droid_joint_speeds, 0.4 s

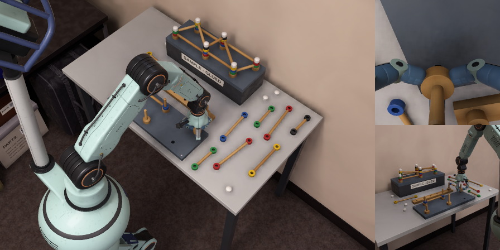R joints 6 38 104 0 31 -53, 477 -51 43, -1 -1 -100, 68 73 -1, 28, tips 0 -22 132, 19 11 132, -19 11 132. Torso joints 288. Base. Camera -245 -716 1576, 39 39 -83, 70 -71 -1

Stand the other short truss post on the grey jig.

[-0.01, 0.05, -0.02, -0.01, -0.02, 0.01, 0.91, 0.000, 0.000, 0.000, 0.000, 0.000, 0.000, 0.000, 0.000, 0.000, 0.000, 0.000, 0.000, 0.000]
